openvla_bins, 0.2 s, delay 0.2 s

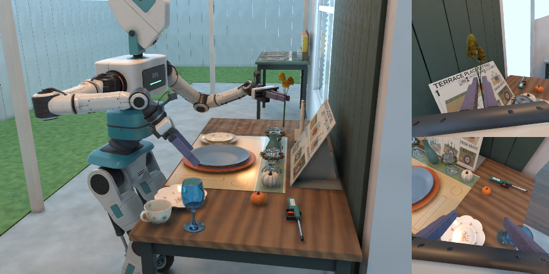R -48 60 1385, 62 70 35, 18 30 -94, 128. L 353 -172 1821, 51 27 -81, -86 18 -48, 12. Base. Camera 679, -3 -95 -31

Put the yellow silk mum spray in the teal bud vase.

128 128 128 128 128 128 255 115 131 115 129 137 131 17 128 128 128
